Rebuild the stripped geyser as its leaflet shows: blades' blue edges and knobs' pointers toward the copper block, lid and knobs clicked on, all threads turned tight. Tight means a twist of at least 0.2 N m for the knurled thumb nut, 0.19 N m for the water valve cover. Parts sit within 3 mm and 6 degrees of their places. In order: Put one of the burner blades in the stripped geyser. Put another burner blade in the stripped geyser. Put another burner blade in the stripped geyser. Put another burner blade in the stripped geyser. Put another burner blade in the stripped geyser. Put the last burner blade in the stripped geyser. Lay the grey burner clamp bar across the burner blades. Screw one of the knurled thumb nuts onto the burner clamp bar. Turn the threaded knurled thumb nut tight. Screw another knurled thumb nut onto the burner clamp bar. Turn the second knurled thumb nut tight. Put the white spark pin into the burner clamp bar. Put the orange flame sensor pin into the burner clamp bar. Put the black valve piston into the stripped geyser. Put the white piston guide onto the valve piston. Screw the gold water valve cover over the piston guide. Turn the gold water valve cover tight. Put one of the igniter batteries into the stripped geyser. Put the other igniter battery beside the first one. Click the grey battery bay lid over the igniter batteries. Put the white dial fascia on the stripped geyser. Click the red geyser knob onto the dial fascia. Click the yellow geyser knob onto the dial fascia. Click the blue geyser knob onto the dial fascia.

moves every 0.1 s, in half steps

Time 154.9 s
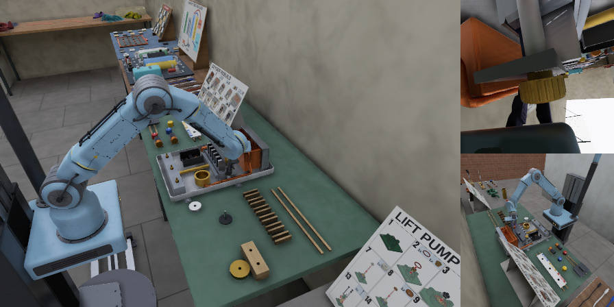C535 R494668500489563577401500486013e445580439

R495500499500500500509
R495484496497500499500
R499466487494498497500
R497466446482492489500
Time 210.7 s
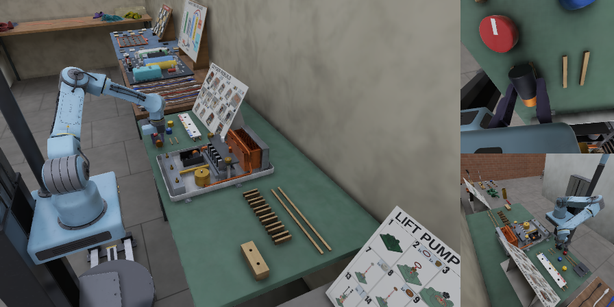C535 R412688553500600500593500537032e343601527

hold
hold
R508484491
R522466478e508478491
R550454451
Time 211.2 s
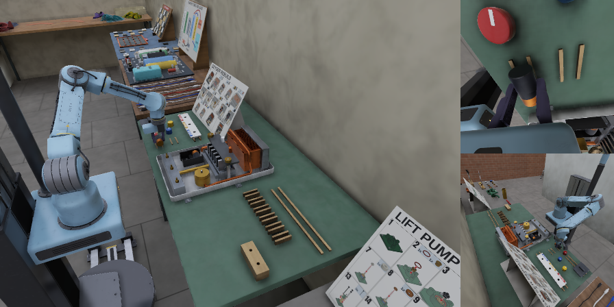C535 R414684550500600500593500537032e344598526

R577452426
R595456409
R595464404
R595476404e583474485
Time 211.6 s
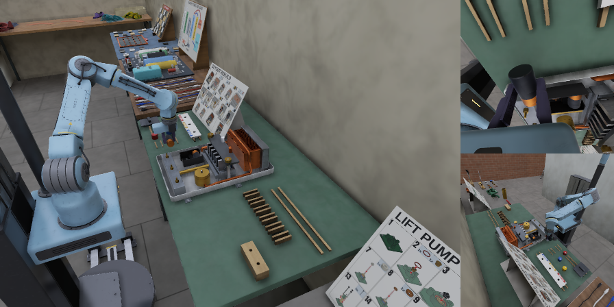C535 R432675532500600500593500537032e360588521

R592488411
R576496427
R555500443
R531508469
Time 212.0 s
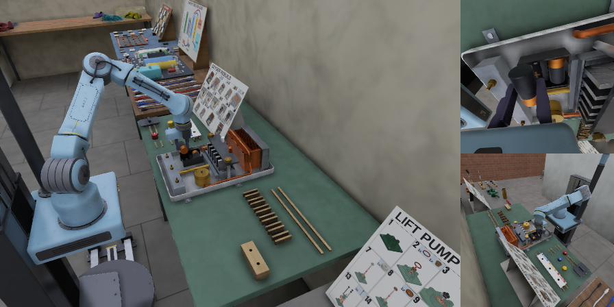C535 R448674515500600500593500538032e376585518

R514516488
R504514495
hold
R500502500
